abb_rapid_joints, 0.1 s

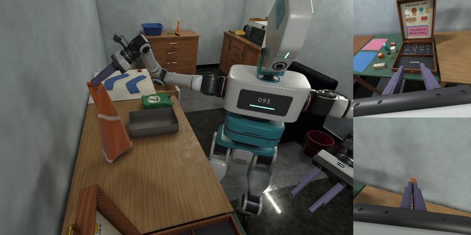R joints 118 110 -68 112 57 -95 33, 307 -704 1222, 54 -64 -54, -76 -65 1, 4. L joints 95 74 -93 132 73 -35 24, 487 138 1046, 61 -59 -53, -70 -72 0, 50. Torso joints 346. Base. Camera 935 -138 1592, -78 -24 -58, -31 95 2
T_ROB_R: MoveAbsJ [118.4,109.8,-68.2,112.5,57.4,-95.0,32.9], vmax, fine, tool0;
T_ROB_R: g_MoveTo 4.5;
T_ROB_L: MoveAbsJ [95.5,74.0,-92.8,131.9,72.7,-35.5,23.9], vmax, fine, tool0;
T_ROB_L: g_MoveTo 49.7;
Set_torso [345.9];
Set_base [0.0,0.0,0.0];

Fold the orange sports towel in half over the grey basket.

T_ROB_R: MoveAbsJ [117.3,107.6,-69.2,112.4,58.1,-93.6,34.3], vmax, fine, tool0;
T_ROB_R: g_MoveTo 3.1;
T_ROB_L: MoveAbsJ [95.5,73.8,-92.8,131.9,72.5,-35.5,24.1], vmax, fine, tool0;
Set_base [1.8,-0.1,-2.1];
